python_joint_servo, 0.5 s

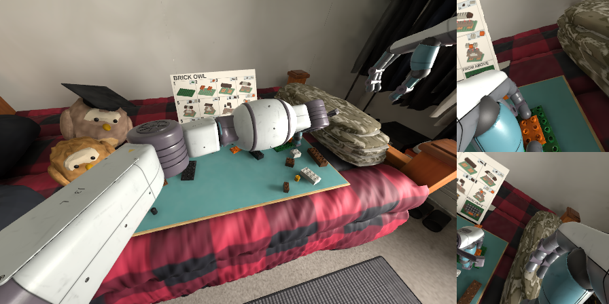R joints 55 103 -2 111 95 -66 22, 634 -535 314, 0 0 -100, 100 0 0, 45, tips 22 25 153, 34 90 155, 10 91 154. L joints 115 -9 -88 76 36 -83 106, 780 -384 39, 11 -26 -96, -97 -24 -5, 25, tips 24 -27 133, 25 -89 136, 9 -56 78. Torso joints 269. Camera 263 -13 479, 73 -12 -68, -16 -99 0
right.servo_j([0.952, 1.804, -0.033, 1.944, 1.651, -1.145, 0.392])
right.gripper.move(0.045)
right.move_thumb(0.022, 0.025, 0.153)
right.move_index(0.034, 0.090, 0.155)
right.move_middle(0.010, 0.091, 0.154)
left.servo_j([2.011, -0.157, -1.532, 1.319, 0.631, -1.453, 1.842])
left.gripper.move(0.025)
left.move_thumb(0.024, -0.027, 0.133)
left.move_index(0.025, -0.089, 0.136)
left.move_middle(0.009, -0.056, 0.078)
torso.move(0.269)

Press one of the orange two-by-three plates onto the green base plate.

right.servo_j([0.947, 1.805, -0.030, 1.943, 1.651, -1.144, 0.392])
left.servo_j([1.998, -0.158, -1.537, 1.314, 0.620, -1.444, 1.845])
left.gripper.move(0.010)
left.move_thumb(0.025, -0.031, 0.133)
left.move_index(0.025, -0.083, 0.134)
